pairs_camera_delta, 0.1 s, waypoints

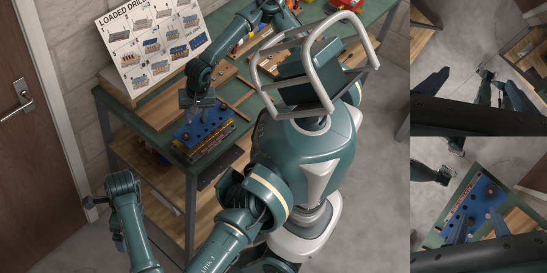R -30 -58 1471, -4 62 79, -99 7 -11, 42. L -199 237 1198, -4 61 79, 19 -77 61, 110. Base. Camera 1286, 4 -61 -79

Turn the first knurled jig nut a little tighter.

R: position x=-25 y=+26 z=-8 rotation rx=+0.5 ry=-7.4 rz=-9.4 | L: position x=+0 y=+0 z=+0 | base forward=+0 left=+0 turn_left=+0.0
